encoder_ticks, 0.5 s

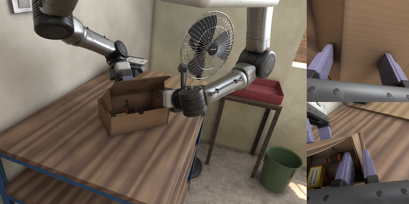R joints -6 22 -85 105 -73 -99 103, 183 -78 960, 90 -27 -33, -30 -95 -3, 19. L joints 53 4 -104 67 99 -92 -40, 315 -1 942, -71 20 -67, -65 18 74, 84. Torso joints 591. Base. Camera -322 477 1329, 63 -62 -47, -67 -74 8
1975,2302,1086,3242,1213,924,3224,19,2656,2096,865,2811,3172,1001,1594,84,591,0,0,2048

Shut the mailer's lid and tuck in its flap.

1811,2215,1135,3361,1150,947,3031,0,2657,2096,864,2811,3170,1002,1593,84,591,0,0,2048
